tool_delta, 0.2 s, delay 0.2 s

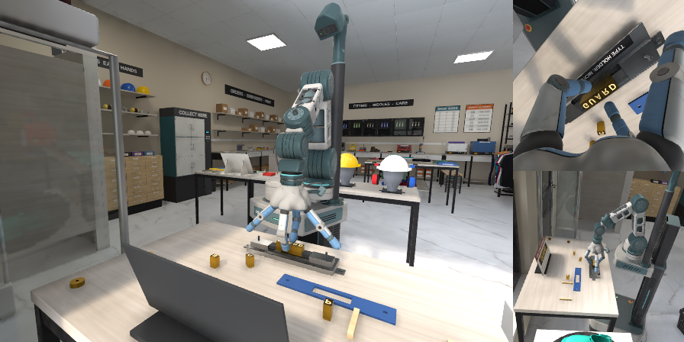R 93 272 637, 0 100 0, -45 0 -90, 39, tips 0 -30 157, 124 0 139, 0 29 157, -124 0 138. Base. Camera 324, 0 12 99, 100 -1 0

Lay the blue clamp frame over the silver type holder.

R549544470500500504508t500496500i501500499m500504500r499500499 B500500500
